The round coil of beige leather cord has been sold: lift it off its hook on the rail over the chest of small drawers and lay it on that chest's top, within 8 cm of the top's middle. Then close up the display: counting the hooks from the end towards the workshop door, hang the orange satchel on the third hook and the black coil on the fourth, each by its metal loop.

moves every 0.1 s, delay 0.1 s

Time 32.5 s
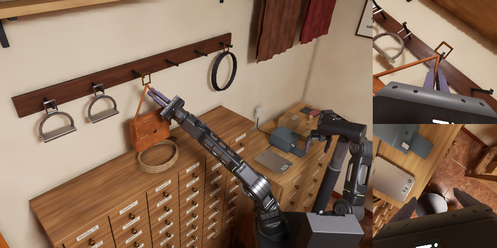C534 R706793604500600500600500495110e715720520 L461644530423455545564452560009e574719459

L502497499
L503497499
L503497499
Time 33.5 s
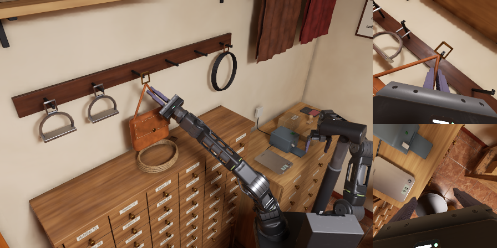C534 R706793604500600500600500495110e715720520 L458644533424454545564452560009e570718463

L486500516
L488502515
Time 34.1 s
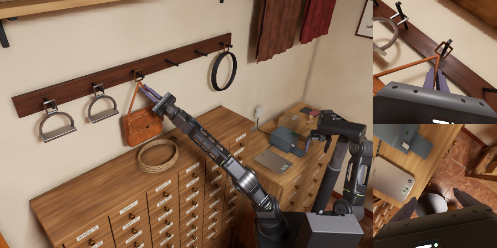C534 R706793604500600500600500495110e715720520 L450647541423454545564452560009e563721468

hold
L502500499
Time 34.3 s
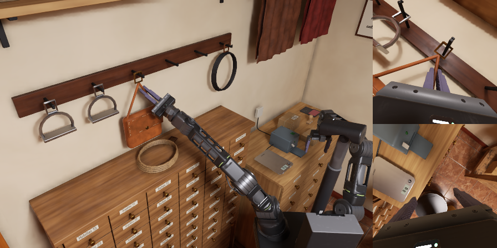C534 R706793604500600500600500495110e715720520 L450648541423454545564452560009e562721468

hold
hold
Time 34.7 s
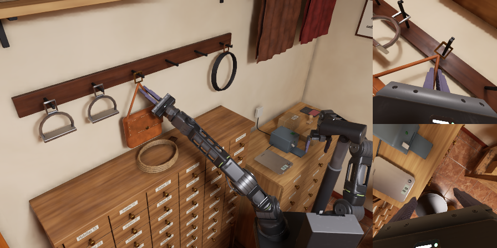C534 R706793604500600500600500495110e715720520 L450648541423454545564452560009e562721468

L502501499
hold
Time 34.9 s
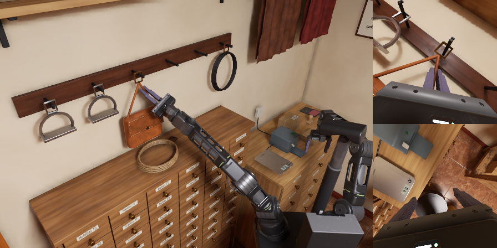C534 R706793604500600500600500495110e715720520 L450648541423455545564452560009e563721468

L502500499
hold
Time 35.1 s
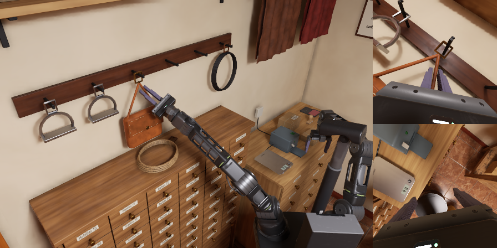C534 R706793604500600500600500495110e715720520 L451649541423455545564452560025e562721467

hold
hold
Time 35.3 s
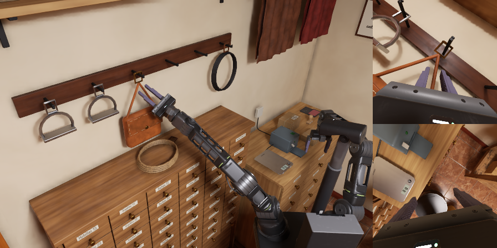C534 R706793604500600500600500495110e715720520 L451648542423454545564452560032e562721467

hold
hold
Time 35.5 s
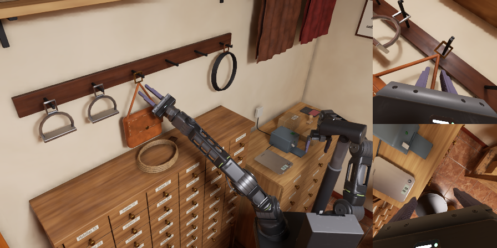C534 R706793604500600500600500495110e715720520 L451648541423454545564452560032e562721467

hold
hold
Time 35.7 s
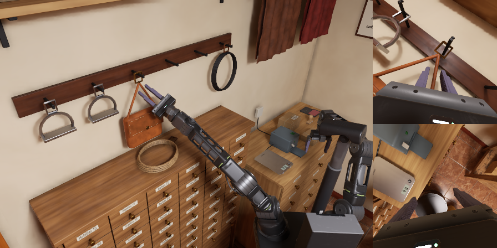C534 R706793604500600500600500495110e715720520 L451648541423454545564452560032e562721467

hold
hold
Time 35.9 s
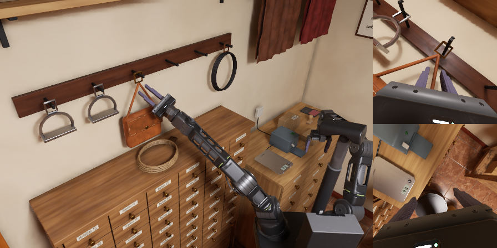C534 R706793604500600500600500495110e715720520 L451648541423454545564452560032e562721467

hold
L512506491500500500512
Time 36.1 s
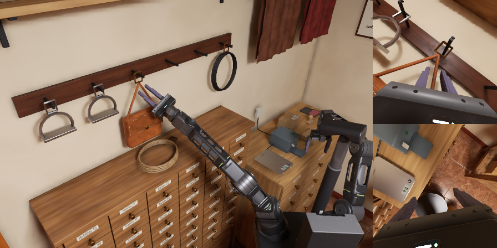C534 R706793604500600500600500495110e715720520 L451648541423454545564452560032e562721467

L525513485
L537514484497496501500
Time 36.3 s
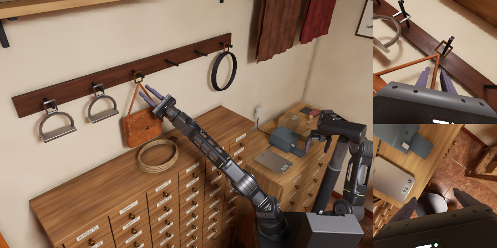C534 R706793605500600500600500495110e715720520 L452650541423455545564452560032e563722464

L544513491493493503500
L548509505490494506500
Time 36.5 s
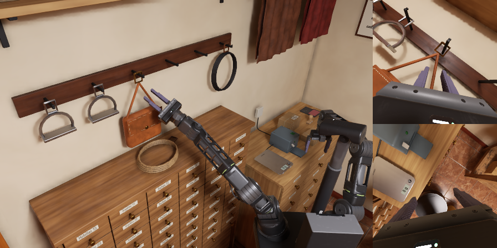C534 R706793604500600500600500495110e715720521 L459653537422455544563454563041e567723456

L548505517489496508500
L547503524489497509500
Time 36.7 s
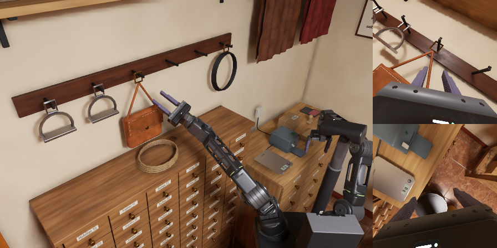C534 R706793604500600500600500495110e715720520 L470656537422455543561461569044e573723451

L546502527489498509500
L545501528489499510500
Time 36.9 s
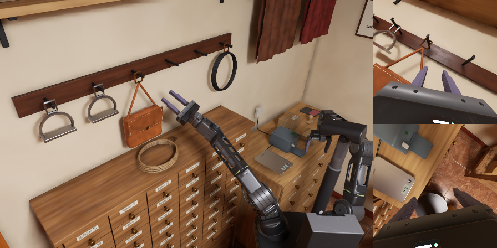C534 R706793604500600500600500495110e715720520 L480657543424453545561471573044e577723449

L544500529489500510500
L544500530489501510500
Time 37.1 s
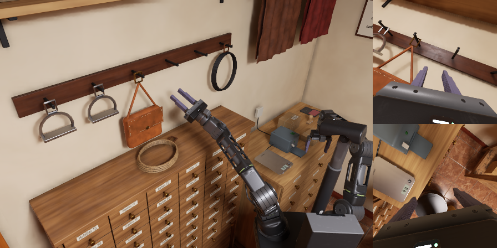C534 R706793604500600500600500495110e715720521 L490657549427452549562482576044e579722449

L543500531489501510500
L542500531490501511500
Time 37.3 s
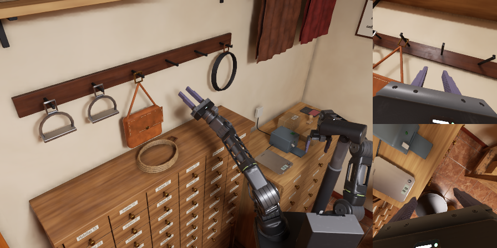C534 R706793604500600500600500495110e715720520 L502657558432451554564496577044e583720450

L542499532490502511500
L542499533489502511500
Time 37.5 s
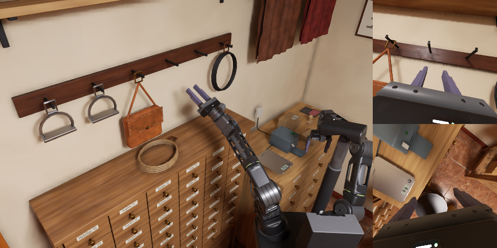C534 R706793604500600500600500495110e715720520 L508657563435450557564504577044e583720451

L542499533489502511500
L542499533490502511500
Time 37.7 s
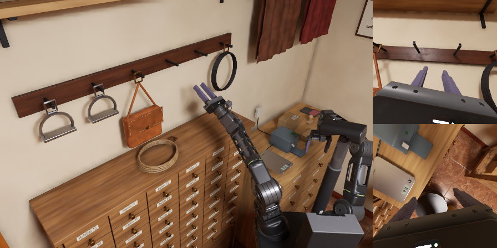C534 R706793604500600500600500495110e715720520 L518657571440450562564516575044e584718452

L542499533490502511500
L541498533490502512500
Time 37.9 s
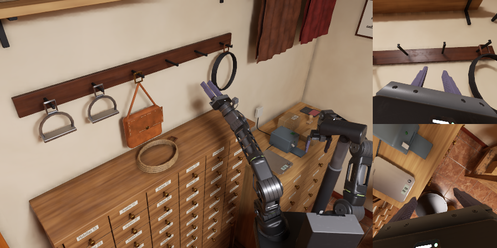C534 R706793604500600500600500495110e715720520 L527657579445450567563527572044e586717455

L540498533489502512500
L540498534489502512500
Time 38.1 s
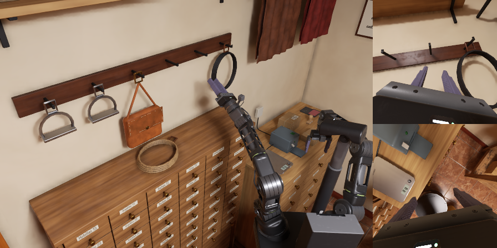C534 R706793604500600500600500495110e715720520 L536657586450451571561538569044e587715458

L537498533490502512500
L527498527492502511500
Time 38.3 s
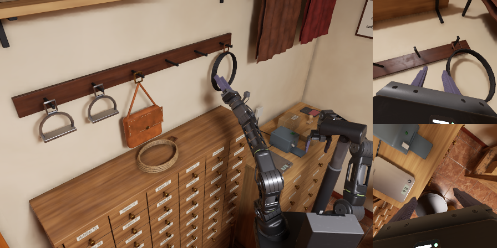C534 R706793604500600500600500495110e715720520 L544657594455453576558549565044e588713462

L516497518494502509500
L508498507496501505500
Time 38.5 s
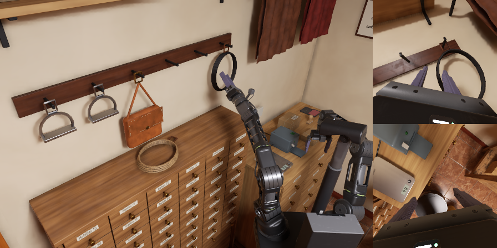C534 R706793605500600500600500495110e715720520 L551657601460455580554558560044e588712466

hold
L500498498
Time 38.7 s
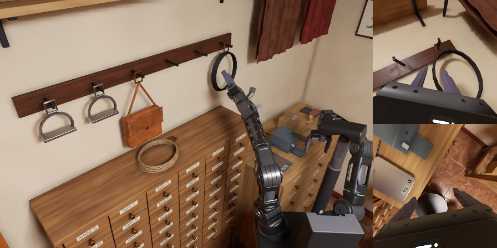C534 R706793605500600500600500495110e715720520 L552656603462456582552563558044e588712468

L500499499
hold
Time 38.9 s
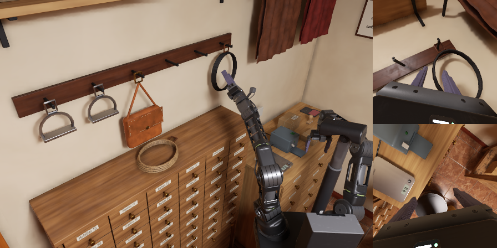C534 R706793604500600500600500495110e715720520 L553656603462456582552563558044e588712468

hold
L499499497
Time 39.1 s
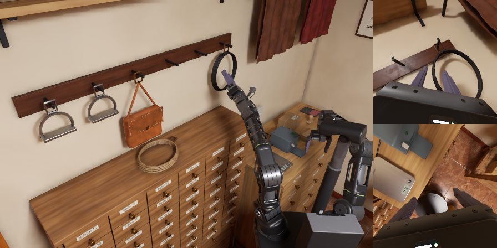C534 R706793605500600500600500495110e715720520 L553656604462456582552563558044e588712468

hold
hold
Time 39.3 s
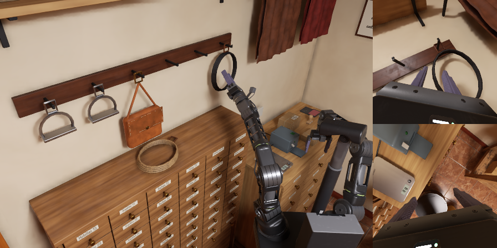C534 R706793604500600500600500495110e715720520 L552656603462456582552563558044e588712468

hold
L495493510
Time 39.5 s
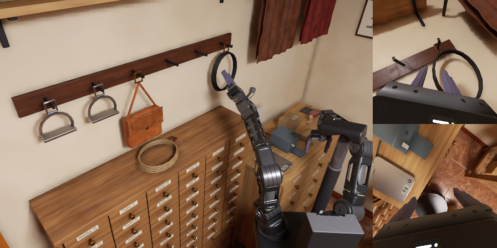C534 R706793605500600500600500495110e715720520 L552656603462456582552563558044e588712467

L490487521501501500500
L488485528
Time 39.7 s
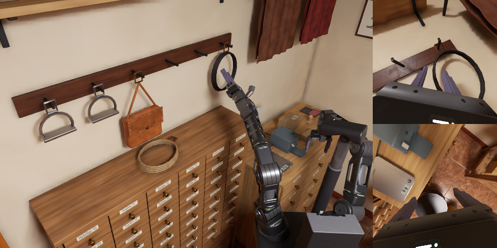C534 R706793604500600500600500495110e715720520 L551654607463456582552563558044e587711470

L488483528501501501500
L489485524
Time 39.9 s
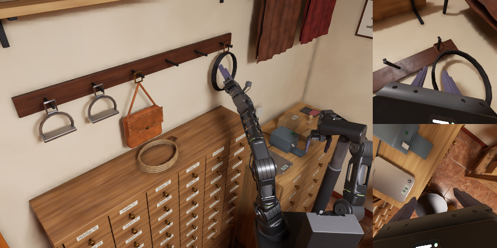C534 R706793605500600500600500495110e715720520 L548651613463456582553563558044e584711477

L492487519
L494488515
